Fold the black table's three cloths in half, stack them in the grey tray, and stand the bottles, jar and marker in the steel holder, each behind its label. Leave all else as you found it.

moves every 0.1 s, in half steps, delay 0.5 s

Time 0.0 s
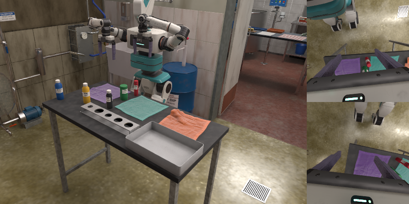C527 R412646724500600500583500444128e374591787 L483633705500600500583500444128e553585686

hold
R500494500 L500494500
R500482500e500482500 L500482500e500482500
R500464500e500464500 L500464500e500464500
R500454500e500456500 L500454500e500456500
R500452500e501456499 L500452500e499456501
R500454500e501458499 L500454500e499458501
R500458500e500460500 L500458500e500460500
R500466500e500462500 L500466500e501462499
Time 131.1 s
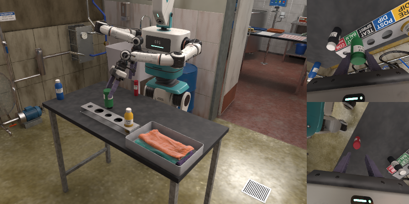C527 R465662664483598505473500404055e411582691 L434663587458587475551500414054e535608600

hold
L500498500
L500498500
R500502500
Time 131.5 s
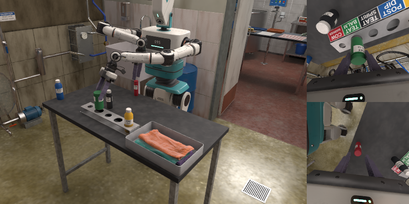C527 R473663664483598507460500408055e415582685 L421665580460587471559500419054e522608609

R500514500 L501502501
R499528501 L503506500
R499548501 L504512498
R497560500 L503518500
R499552501 L501528501
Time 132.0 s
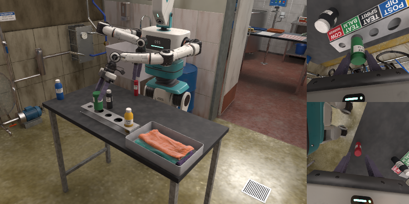C527 R473663664484598507460500408055e415582685 L420665580460587471559500419054e521608610

R500534500499500499491 L500536500
R500518500 L500540500e500514503
R500508500e500498500 L499538501
R500504500 L501528501
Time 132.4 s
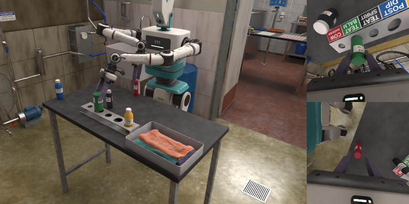C527 R472668664484598507460500408055e415586684 L420666580460587471559500420054e522609609

R500500500500500500491 L501518501
hold
R500500500500500500491 L500500500
hold
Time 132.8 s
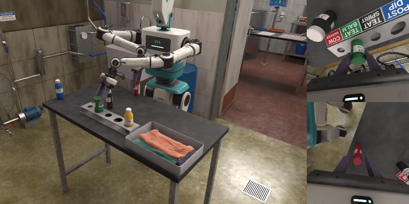C527 R472678664484598507460500408055e414591683 L420675580460587471559500419054e522613610

R500500500500500500491
hold
hold
R497492500
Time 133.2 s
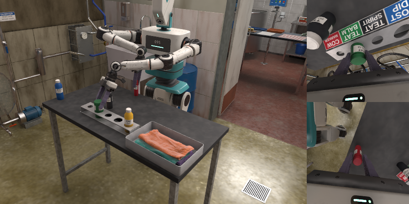C527 R472679665484599507460500408039e415590682 L421679580460587471559500419054e522615610

R493484502500498500500 L500500500500500500514
R479476508500496500500 L500498500
R462470514500492500500 L500494500
R440466524500488500500 L500478500
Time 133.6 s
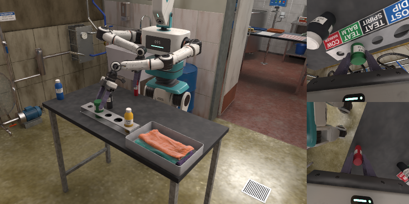C527 R472679665484599507460500408031e415590682 L421679580460587471559500419054e522615610

R422468531501484501500 L500462500
R409472536501480501500 L502444504
R404476536501480501500 L502430510500500500495
R402476535500480503500e464502633 L506424517
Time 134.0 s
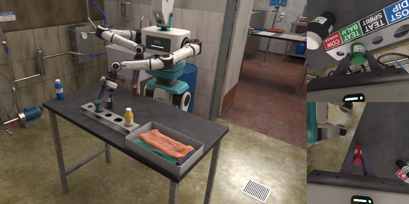C527 R469675666484599506462500407031e413589685 L421679580460587471559500419067e522615610

R404476534500478503500 L511430529
R407478521501476501500 L517450546
R412482503501474501500 L521474563e518478487
R420486481500470503500 L524496574e517484488
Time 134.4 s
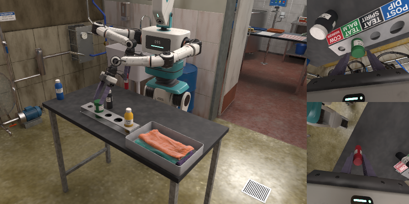C527 R451668673484599504475500403031e401586706 L421669581460587471559500419068e523611609

R425488463500466503500 L529514581
R430490452501464501500 L528522575
R434492445500464500500e500494489 L522522564
R438494437499464501500 L516518547
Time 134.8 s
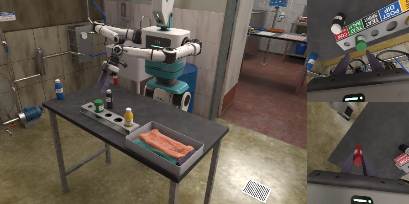C527 R433664678484599502490500401031e396590735 L423656587459586470559500419063e525604606

R439494433497462503500 L510510531
R442496424499462501500 L505506513
R443496417499464501500
R446498412499464501500 L500500500
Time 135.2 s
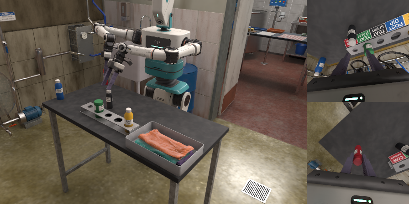C527 R414661670484599498518501402031e396592741 L429658606459586470559500419063e529603604

R450500410499462501500e506492432
R457500408499464501500
R468500405499470501500
R489500406499476501500
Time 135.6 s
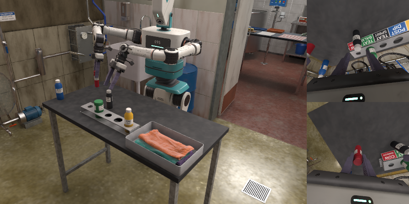C527 R401660655485599493545500410031e396591735 L431660611460586470559500420063e528604604

R509500405499480501500
R530502405499486501500
R546504403499492501500
R551504406499496501500
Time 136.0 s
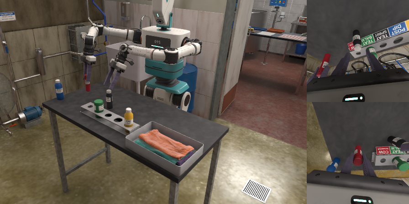C527 R390660635488599489567500426031e397590720 L431660611460587470559500419063e528604604

R550506413499496501500
R541508429497496500500
R530508446
R517508470
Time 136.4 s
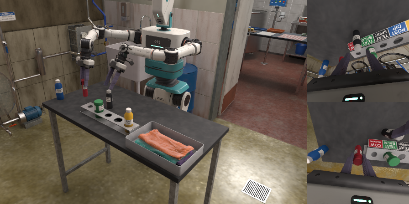C527 R393661614489599488576500435031e403592700 L431660611460587470559500419063e528604604

R508506486500498500500
R503504494
hold
hold
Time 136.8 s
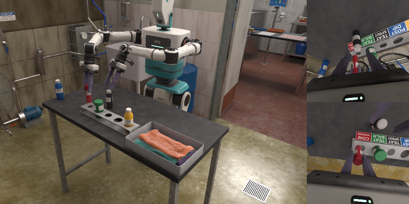C527 R402662598489599487578500437031e414594682 L431660611460587471559500419063e528604604

hold
R500502500 L501516501
R501506499 L504536501
R501512499 L503558500
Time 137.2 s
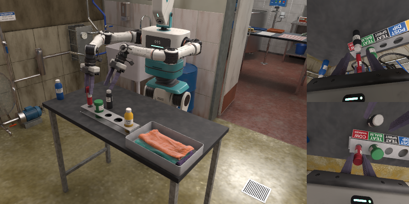C527 R404664594489599487578500438031e418595677 L431660611460587471559500419063e528604604

R501518499 L501572501
R500528500 L500562500
R500536500 L500542500500500500491
R500542500 L500524500
R500542500 L500512500
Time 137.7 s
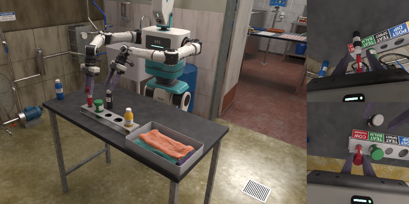C527 R404664594489599487578500438031e418596677 L432664612460587471559500419063e529606604

R500530500
R500518500 L501500501500500500491
hold
L500500500500500500491
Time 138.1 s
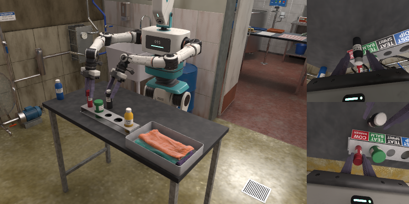C527 R404669593489599487578500438031e418599677 L432676612460587471559500419063e529613604

hold
L500500500500500500491
hold
L501492499
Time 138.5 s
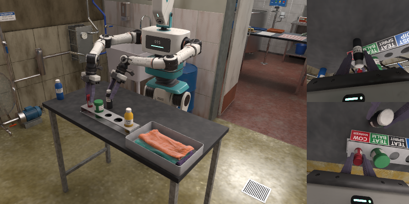C527 R404678593489599487578500438031e418602677 L432679612460587471559500419045e529614604

R500500500500500500514 L504482498e500486497
R500498500 L514468491500498500500e510476490
R500492500 L529460480500496500500
R500474500 L546452471500492500500
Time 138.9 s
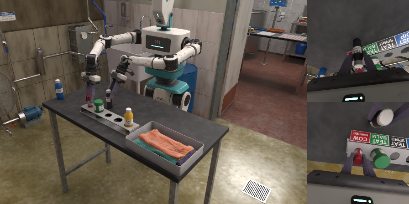C527 R404678593489599487578500438031e418602677 L432679612460587471559500419038e529614604

R499458501499500501528 L559450462500490500500
R490440507499502501500 L560456450499490501500
R481430515497504503500e485454522 L556466440500488500500e554478474
R464436527496506504500e474458534 L540476428500488500500e543482483
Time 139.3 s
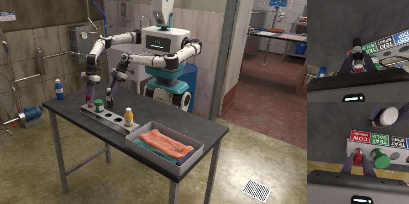C527 R404678593490599487578500438031e418603677 L433675611460587470560500420038e530612603

R448452539495506506500 L522486420499488499500e529492489
R431472548493508507500 L497494415499488499500e506496497
R423484554492508509500 L476496417500488500500
R419494558492508509500 L457498425500488500500
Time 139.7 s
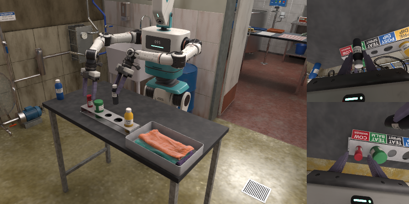C527 R403669594489598486578500437072e417598678 L445665602462586468565500424038e541607597

R416498561492510509500 L446502434497490500500
R416502561492510509500 L450504448497492500500
R416500561492510509500 L459506462499494501500
R416498561492510509500 L474506478
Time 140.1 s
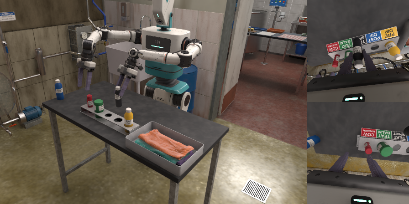C527 R393658602483597482575501434072e410591689 L450662585465587464572500430038e547605594

R415498560492510509500 L487506491499498501500
R416500561490510510500
R416502561490508510500e488504560
R424500555493508507500
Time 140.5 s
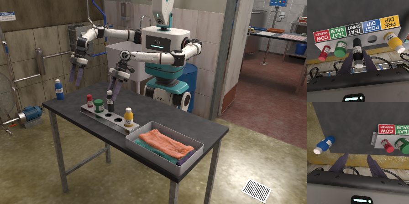C527 R374657615475594477570501428072e401591705 L440662570469587462577499436038e536605599

R435498546493508507500
R456500533495506506500 L500500500
R474500519
R488500510
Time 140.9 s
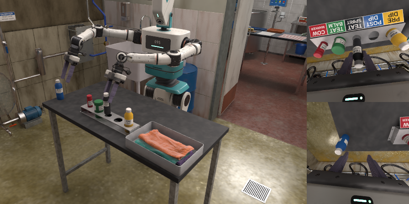C527 R355657629467590473564501423072e397593720 L437663567469587461578500438038e532606601

hold
R500500500
hold
R500502500
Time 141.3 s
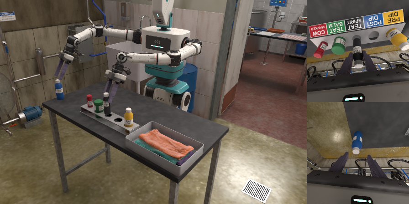C527 R341657639461587470560500420072e395594729 L436664567469587461578500438038e532606601

R500516497 L501502501
R497536494 L503506503
R497560494 L504512504
R500574497 L504516504
R500566500 L501526501
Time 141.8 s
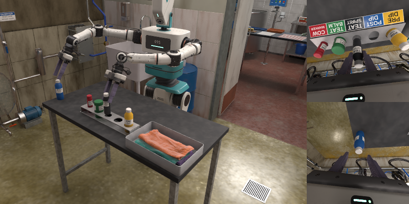C527 R340657640460587470560500420072e395595730 L436664567469587461578500438038e532606601

R500546500499500501491 L500536500
R500526500 L501542501e501518501
R500512500 L501542501e501516501
L500532500e500512503
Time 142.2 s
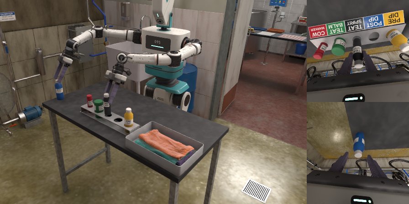C527 R339665639460587470560500420072e395597728 L437665568469587461578500438038e533607601

R500500500500500500491 L500518500
hold
R501500501500500500491
L500500500
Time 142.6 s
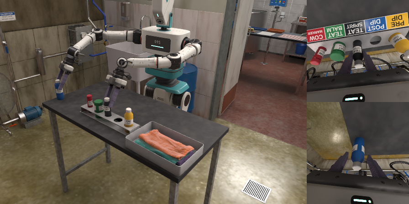C527 R339676639460587470560500420072e395601727 L437673568469587461578500438038e533611601

R500500500500500500491
R501498499
R501492499501500499491
R506480497 L500500500500500500515
